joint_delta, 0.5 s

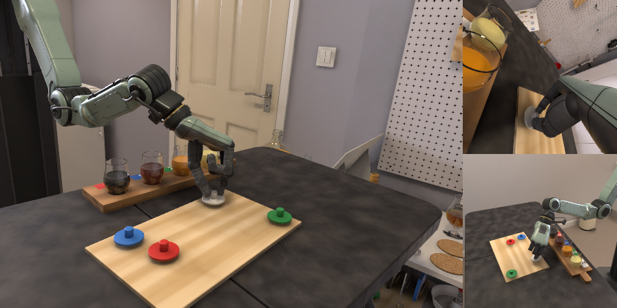R joints 3 28 86 23 -75 -61, 760 44 974, 32 -17 -93, 59 80 5, 2, tips 20 40 148, 21 70 150, 8 52 81, -13 49 72. Torso joints 713. Camera 1181 -499 1293, -54 77 -32, 80 59 7

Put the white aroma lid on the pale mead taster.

R468491622493392543499t501507498i501494498m500502497r500503497
